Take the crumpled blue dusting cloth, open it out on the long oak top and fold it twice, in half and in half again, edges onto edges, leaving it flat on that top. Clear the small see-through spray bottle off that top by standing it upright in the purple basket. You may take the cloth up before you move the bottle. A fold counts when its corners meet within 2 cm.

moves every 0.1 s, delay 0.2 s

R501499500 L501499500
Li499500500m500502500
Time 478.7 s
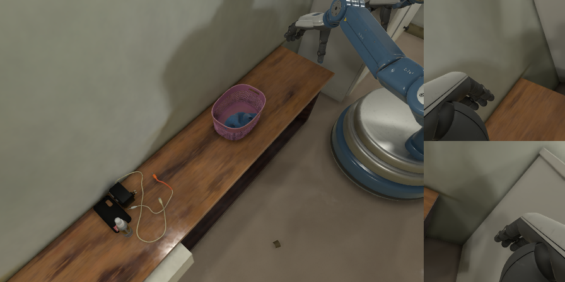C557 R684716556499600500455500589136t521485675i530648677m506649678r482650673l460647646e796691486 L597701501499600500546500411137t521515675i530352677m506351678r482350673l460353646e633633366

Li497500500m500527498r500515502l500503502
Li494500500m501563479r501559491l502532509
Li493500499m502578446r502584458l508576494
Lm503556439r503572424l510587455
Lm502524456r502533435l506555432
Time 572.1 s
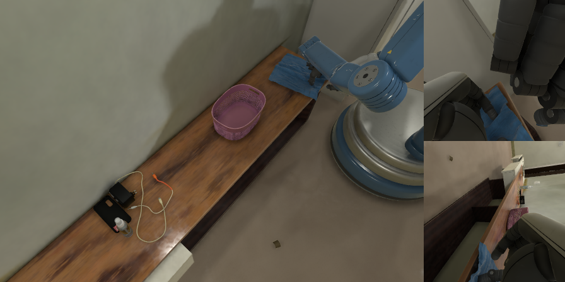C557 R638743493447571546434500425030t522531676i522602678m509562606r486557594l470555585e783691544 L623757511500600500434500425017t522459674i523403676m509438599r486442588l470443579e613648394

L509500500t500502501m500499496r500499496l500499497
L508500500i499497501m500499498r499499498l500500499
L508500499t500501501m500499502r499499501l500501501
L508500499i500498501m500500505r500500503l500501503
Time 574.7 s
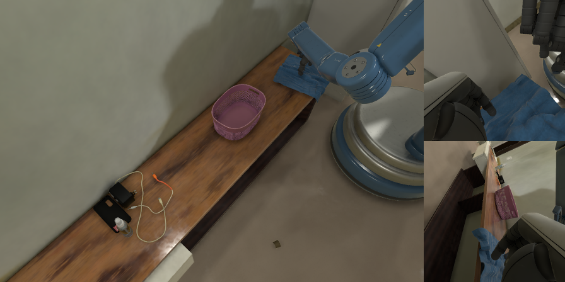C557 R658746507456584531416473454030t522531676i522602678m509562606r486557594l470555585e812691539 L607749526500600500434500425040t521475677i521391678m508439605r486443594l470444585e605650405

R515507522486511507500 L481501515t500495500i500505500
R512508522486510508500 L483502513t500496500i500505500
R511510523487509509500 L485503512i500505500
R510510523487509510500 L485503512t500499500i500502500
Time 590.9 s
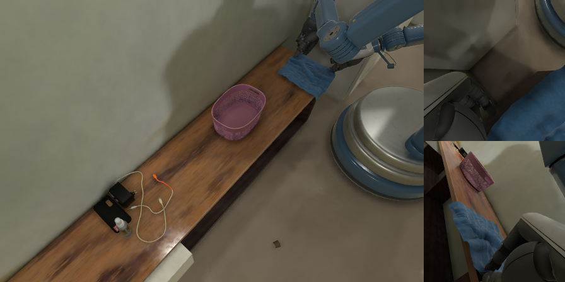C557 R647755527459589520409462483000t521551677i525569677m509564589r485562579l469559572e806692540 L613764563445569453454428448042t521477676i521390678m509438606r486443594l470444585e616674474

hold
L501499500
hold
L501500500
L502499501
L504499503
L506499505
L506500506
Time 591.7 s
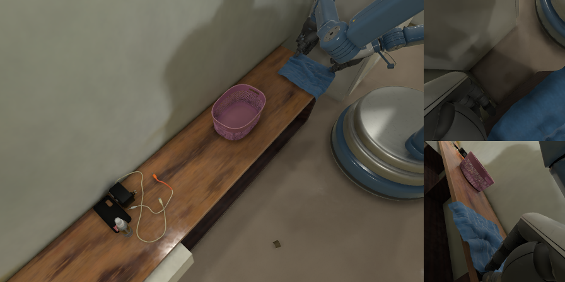C557 R647755527459589520409462483000t521551677i525569677m509564589r485562579l469559572e806692540 L614764564445569454454428448042t521477676i521390678m509438606r486443594l470444585e617674474

L506499506
L506499507
L505499505
L503499503
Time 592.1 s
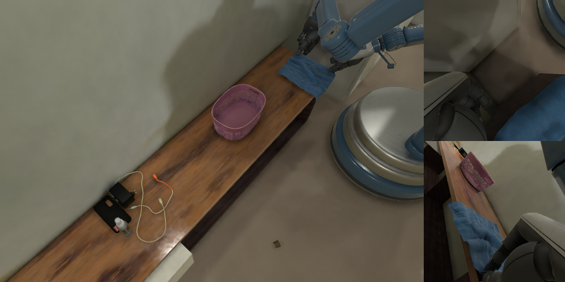C557 R647755527459589520409462483000t521551677i525569677m509564589r485562579l469559572e806692540 L616764566445569453454428448042t521477676i521390678m509438606r486443594l470444585e618675477

hold
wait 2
R501498500 L498496496
R501497500 L496493493
R500496500 L493494491
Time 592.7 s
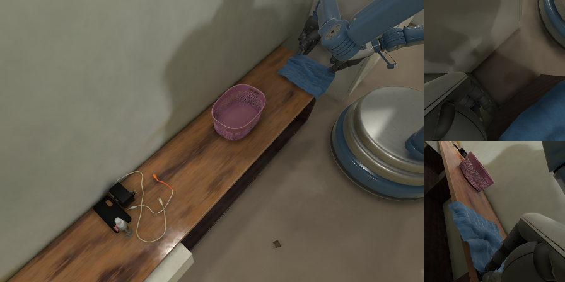C557 R647755527459589520409462483000t521551677i525569677m509564589r485562579l469559572e806692540 L616764567445569454454428448042t521477676i521390678m509438606r486443594l470444585e618675477

R500496499 L494499492
L495504494499500500500
R501497499 L498507497
R501497500
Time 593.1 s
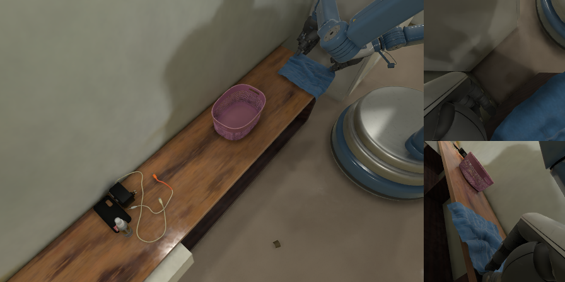C557 R647753527459589520409462483000t521551677i525569677m509564589r485562579l469559572e806691540 L614763564445569454454428448042t521477676i521390678m509438606r486443594l470444585e616674474

hold
hold
hold
hold
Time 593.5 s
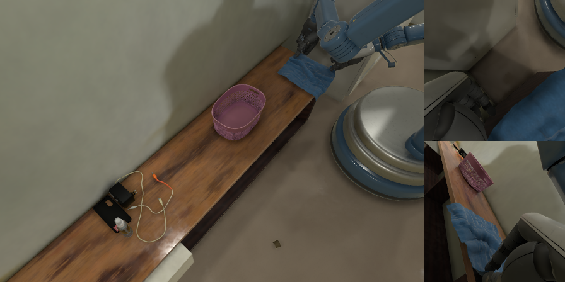C557 R647753527459589520409462483000t521551677i525569677m509564589r485562579l469559572e806691540 L613765563445569453454428448043t521478677i521390678m509438606r486443594l470444585e617674475

hold
L500499500t500499501
hold
hold
L500499499
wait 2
L502500501t501499499
L504501504
L506501506t501498499
L507500507
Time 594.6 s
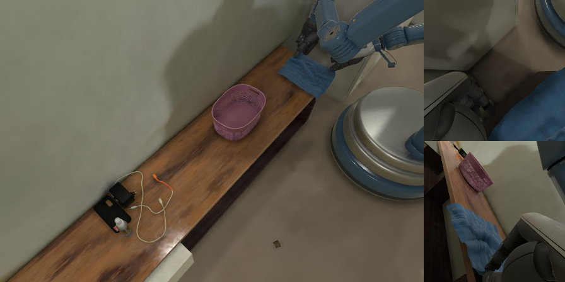C557 R647753527459589520409462483000t521551677i525569677m509564589r485562579l469559572e806691540 L614765564445569453454428448044t521479677i521390678m509438606r486443594l470444585e617675475

L507499507t500496500
L507499507t500495500
L506500505
Lt500495500
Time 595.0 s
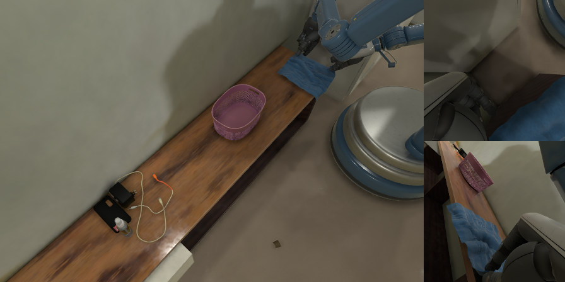C557 R647753527459589520409462483000t521551677i525569677m509564589r485562579l469559572e806691540 L617765567445569453454428448044t521479676i521390678m509438606r486443594l470444585e619675478

hold
Lt501494500
Lt501493500
hold
Lt500496500i500502500
L500499498499500501500t500494500i500503500r500500499l500500499
L499498497498500502500t501489499i501509499m500500496r500500496l501500497
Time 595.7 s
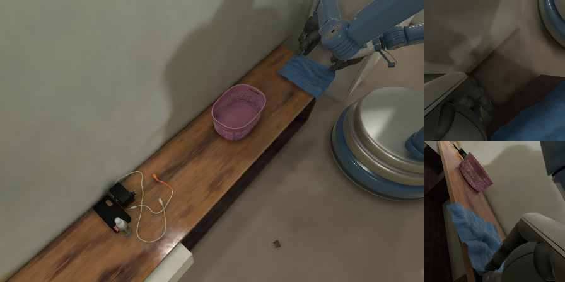C557 R647753527459589520409462483000t521551677i525569677m509564589r485562579l469559572e806691540 L617766567445569453454428448044t521479677i521391678m509438606r486443594l470444585e619675479

L499498496497500503500t500499500i500502500m500501500r500500499l501500500
L499499497496500504500t501496500i500503500
L499499497495500505500t501489499i500508499m500500499r500499499l500500499
L499498498494500505500t501496500i500502500m500499501r500500501l500500501
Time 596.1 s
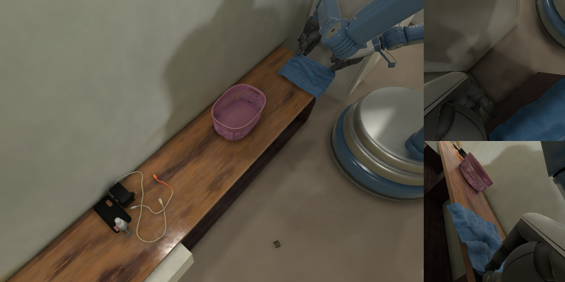C557 R647753527459589520409462483000t521551677i525569677m509564589r485562579l469559572e806691540 L616765566442564450457424451038t521476677i522395678m509439605r486443593l470444584e620675481

L499498498495500505500t500495500i500503500
L499498498496500504500t500498500m500500502l500500501
L499497498t501491499i501508499m500500498r500500498l500500498
L499496499t500498500i499501500m499500500r499500500l501500500
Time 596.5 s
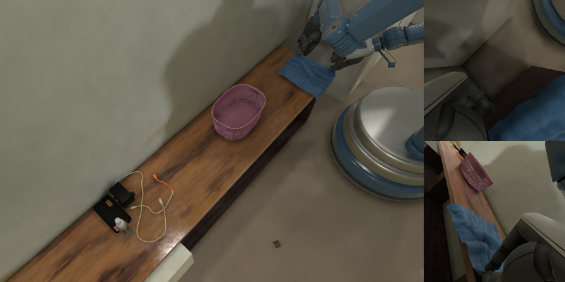C557 R647753527459589520409462483000t521551677i525569677m509564589r485562579l469559572e806691540 L615765565438557446462418457030t521469677i522399678m509438605r486443594l470444585e622675485

L499496499t500496500i499503500m500500501r500500501l500500501
L499496498t499497501i499502501
Lt500496500
L500496498t500496500i500504500
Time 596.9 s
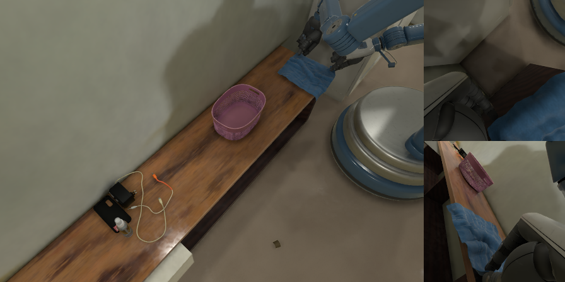C557 R647753527459589520409462483000t521551677i525569677m509564589r485562579l469559572e806691540 L615763564438556445463418457022t521464677i521403678m509439605r486443594l469444585e621675485

L500496498t500495500i500506500l501500500
L500495498
L500494498501500499500t500496500i500505500
L500493498502500498500t500498499i500503499
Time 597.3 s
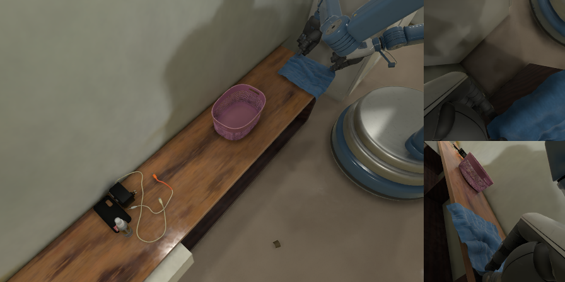C557 R647753527459589520409462483000t521551677i525569677m509564589r485562579l469559572e806691540 L615762564438557445462418457014t521458677i522409678m509438606r486443594l470444585e620675484

L500494498t500491498i501510498m500500497r500500497l500500498
Lt500499500i500502500m499500500r499500500l500500499
Lt500499500i500501500
Lt501492498i501507498m500500498r500499498l500500498
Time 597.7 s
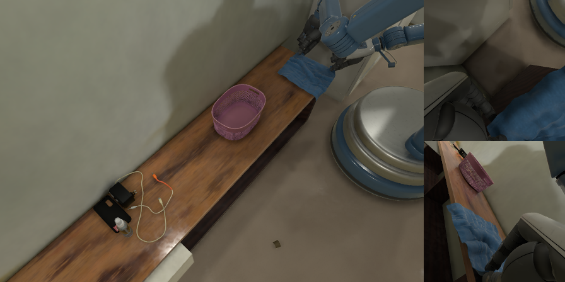C557 R647753527459589520409462483000t521551677i525569677m509564589r485562579l469559572e806691540 L615761563439559447461419456006t521453676i522415677m509438604r486443593l470444584e619674481

L501499500501500500500t500501501i500498501m500500501r500500501l500500501
Lm500500501r500500501
hold
Lt500502500
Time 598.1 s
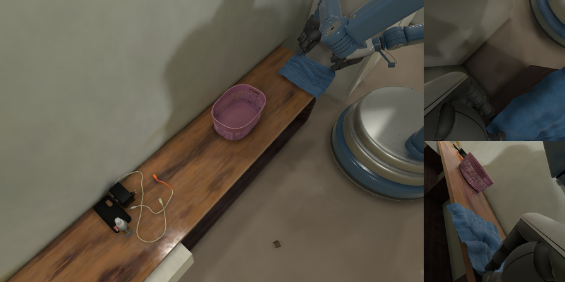C557 R647753527459589520409462483000t521551677i525569677m509564589r485562579l469559572e806691540 L615761563439559447461420455006t522453676i522415678m509438605r486443594l469444584e619674481

Ll501500500
hold
L501497499501500499500t500495500i500505500
L501493499503500498500i500506500
L501490498505499496500i501507499
L500489499506499494500t500496500i501507500
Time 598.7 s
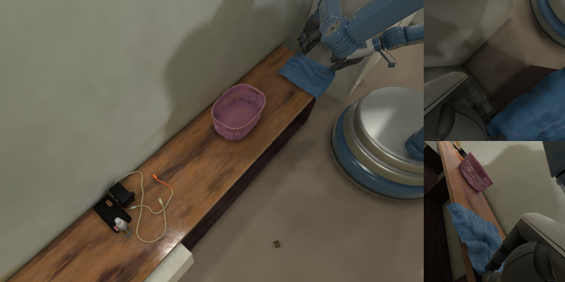C557 R647753527459589519409462483000t521551677i525569677m509564589r485562579l469559572e806691540 L615760563440561448460421454003t522451677i522416679m509438606r486443594l470444585e618674480

L500491498507500493500t500496500i501506500
L499492498507500494500t500496500i501505500
L499493498507500494500t500496500i501507499
L499494499506500494500t500496500
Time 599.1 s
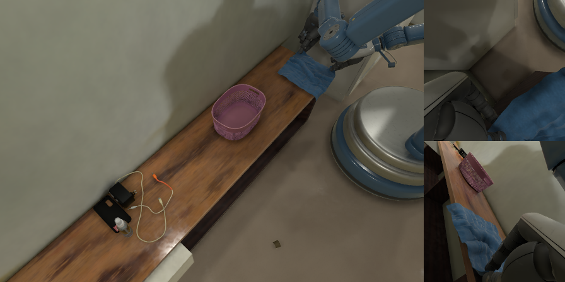C557 R647753527459589519409462483000t521551677i525569677m509564589r485562579l469559572e806691540 L615757563446570454454429447000t522447677i524424679m509438606r486443594l470444585e615673472

L500495498505500495500t499495500i500506499
L500496499504500496500t499493500
L500497499503499498500t500497499i500503499
Lt501489496i502512496m500500498r500500498l500500498
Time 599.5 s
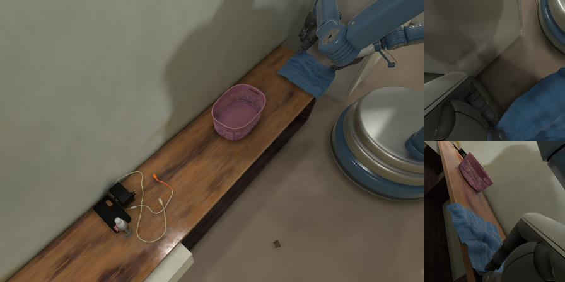C557 R647753527459589519409462483000t521551677i525569677m509564589r485562579l469559572e806691540 L615756563450577460449437442000t521446678i523426679m509438606r486443594l470444585e612672466

Lt502481492i504521492m500501495r500500496l501500496
L500498500t503474490i505526489r500500496
Lm500500495r500500496l501499496
Lm500500495r500500496l501499496
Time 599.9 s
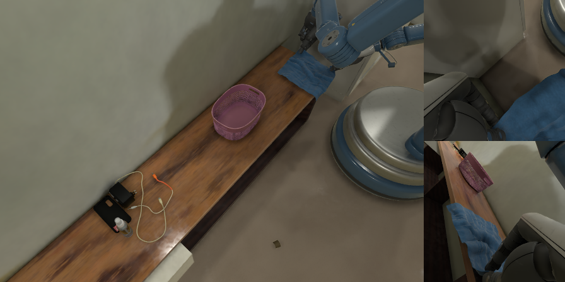C557 R647753527459589520409462483000t521551677i525569677m509564589r485562579l469559572e806691540 L615756563452578461449438440000t521445677i524426679m509439602r486443591l470444582e612672465

Lr500500496
Lm500500496r500499496l500499497
Lm500500496r500499496l500499497
Lm501500496r500499496l500499497
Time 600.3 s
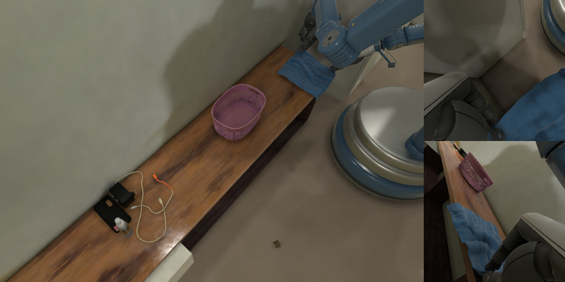C557 R647753527459589520409462483000t521551677i525569677m509564589r485562579l469559572e806691540 L615755563452578461449438440000t520445677i523426679m509439597r486443587l470443578e612672465

Lm501500496r500499496l500499497
Lm500499497
Lm500499497r499498498l500499498
Lm500498498r499498498
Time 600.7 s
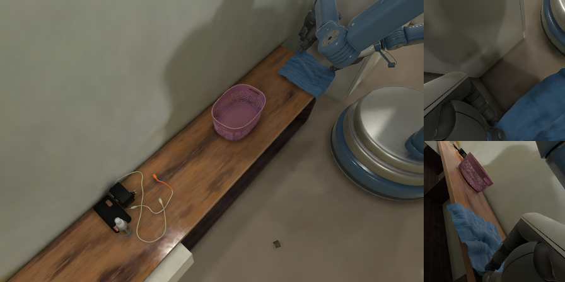C557 R647753527459589520409462483000t521551677i525569677m509564589r485562579l469559572e806691540 L615755563452578461449438440000t520445677i523426679m510438591r486442581l469442573e612672465

Lm500498498l500499499
Lr500498499
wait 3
R502497499502499500500 L502496500501501499500t504474491i505527489
R504494499504498499500i501490496 L502492501502501498500t504473490i505528488
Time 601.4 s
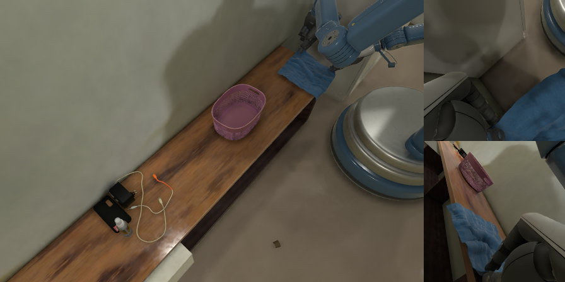C557 R647753527459589520409462483000t521551677i525569677m509564589r485562579l469559572e806691540 L615755563452578461449438440000t520445677i523426679m509436589r486439580l469440572e612672465

R506489498508496499500t502515496 L503486502504500496500i505529488
R508485498510494498500 L504482503506500495500
R509480496512492497500 L504477501508500493500
R508477494513491496500t502517495i501488496 L502473499509500492500
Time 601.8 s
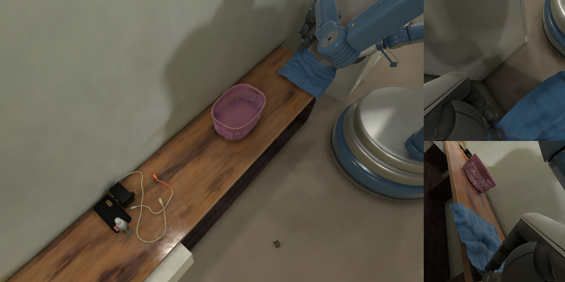C557 R649749526459588526410466474000t521551677i525569677m509564589r485562579l469559572e808691543 L616751564455582465445444438000t521445677i525426679m509436589r486439580l469440572e611671462

R503476491514490496500t502519494i502486494 L498471495510500490500
R498475488513490496500t503522493i503483493 L493470492511500489500
R494474486512490496500t503523492i504479491 L489470487511500489500
R492473485511490495500t503525491i503476490 L487471485512500489500
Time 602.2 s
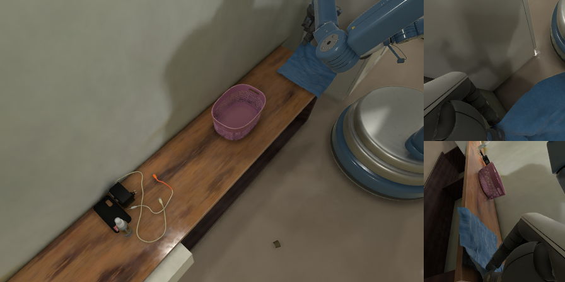C557 R651740524459583537413476457000t520553677i525571678m509564589r485562579l469559572e805689551 L616741563466591478439461431000t521445677i525426679m509436589r486439580l469440572e606667451

R491476486509490495500t503527490i503474488 L487473485511500490500
R491478487508492496500e471493520 L489477486509499491500
R495485491506494497500t504528490 L492483490506499493500
R497489493503496498500t504525491i504477490 L495489494504500495500
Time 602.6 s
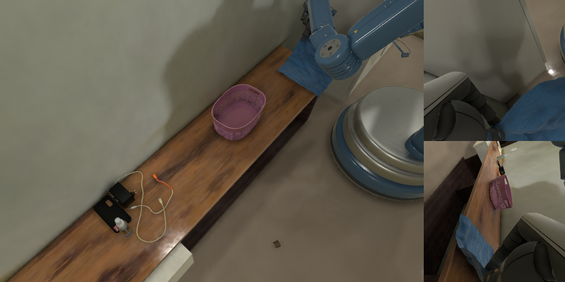C557 R648731519459580543418488444000t520553677i524570678m509564589r485562579l469559572e795686559 L612730559479597493435480427000t521445677i525426679m509436589r486439580l469440572e600660436

R499495497501498499500t504521493i504480492m500500499 L497494497
Rt503515496i502487495 L499497498
Rt502514496
hold
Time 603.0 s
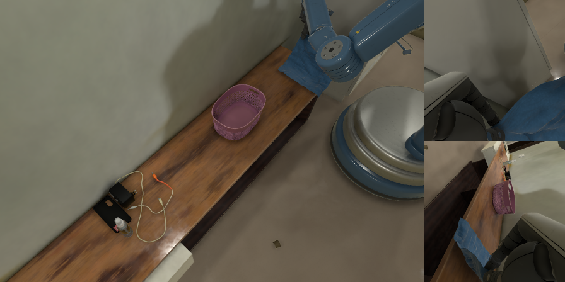C557 R647728517458579545420491440000t521553677i528570678m509564589r485562579l469559572e791685561 L610728557483599496434486426000t520445677i525426679m509436589r486439580l469440572e599657432

hold
hold
hold
Rm500500501 L502500500
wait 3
